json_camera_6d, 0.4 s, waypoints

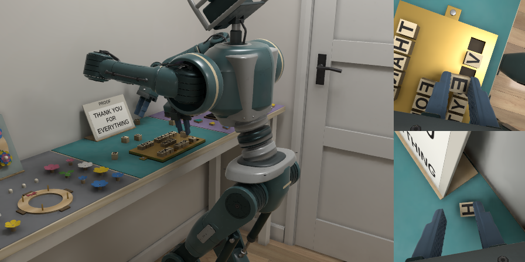R -254 -78 2013, -40 92 3, -53 -26 81, 36. L -49 -1 1750, 16 80 58, 88 16 -46, 23. Base. Camera 609, 0 -95 -31
{"right": {"position": [-0.254, -0.078, 2.013], "rotation": [-0.746, -0.308, -0.591, -0.531, -0.260, 0.806], "gripper": 0.036}, "left": {"position": [-0.049, -0.001, 1.750], "rotation": [0.458, -0.578, 0.676, 0.875, 0.159, -0.457], "gripper": 0.023}, "base": [0.000, 0.000, 0.000]}

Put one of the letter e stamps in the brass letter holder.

{"right": {"position": [-0.263, -0.074, 2.022], "rotation": [-0.787, -0.348, -0.509, -0.430, -0.281, 0.858], "gripper": 0.036}, "left": {"position": [-0.033, 0.005, 1.753], "rotation": [0.537, -0.562, 0.629, 0.822, 0.184, -0.538], "gripper": 0.013}, "base": [0.000, 0.000, 0.000]}
